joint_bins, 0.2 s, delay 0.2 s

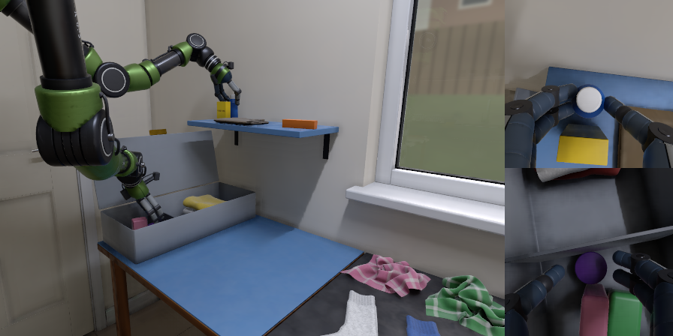R joints -49 5 72 8 -31 133, 446 137 80, 43 -6 -90, -13 -99 0, 53, tips 0 -36 145, 12 35 146, -12 34 146. L joints -3 42 76 38 -85 90, 800 115 450, 53 0 -85, 0 -100 0, 29, tips 0 24 145, 12 -21 146, -12 -23 147. Torso joints 803. Base. Camera -89 -759 467, 74 64 -22, 66 -76 1

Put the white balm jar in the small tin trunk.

132 122 150 131 114 123 118 128 128 128 128 128 128 128 129 128 128 133 134 127 119 135 28 128 128 128 128 128 128 128 128 128 128 128 128 128
